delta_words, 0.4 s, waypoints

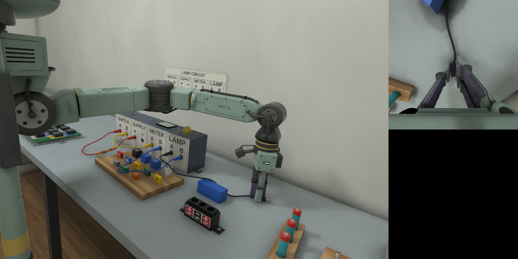R 225 374 655, 0 100 -1, 14 1 99, 11. Base. Camera 392, 2 27 96, 100 -9 0

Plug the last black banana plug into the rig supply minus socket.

R up 9 ccw 1 tipright 1 close 11 B500500500
